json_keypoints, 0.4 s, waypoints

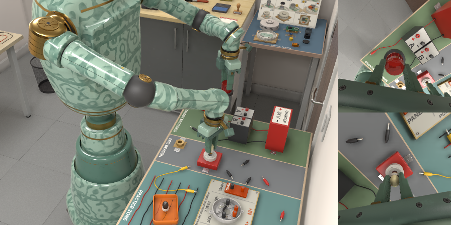R 490 6 71, -1 1 -100, -26 -97 0, 19. L 438 245 189, 0 1 -100, 72 -69 0, 40. Base. Camera 881 -988 1046, -39 69 -61, 87 49 0
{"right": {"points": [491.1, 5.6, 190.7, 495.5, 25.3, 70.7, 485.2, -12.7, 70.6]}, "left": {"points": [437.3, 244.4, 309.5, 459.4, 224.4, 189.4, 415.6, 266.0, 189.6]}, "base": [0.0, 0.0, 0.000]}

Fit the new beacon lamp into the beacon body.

{"right": {"points": [490.7, 6.5, 180.7, 492.9, 16.2, 60.6, 487.8, -3.5, 60.7]}, "left": {"points": [437.1, 244.2, 309.9, 458.0, 226.4, 189.7, 417.3, 264.7, 190.0]}, "base": [0.3, -0.1, 0.000]}
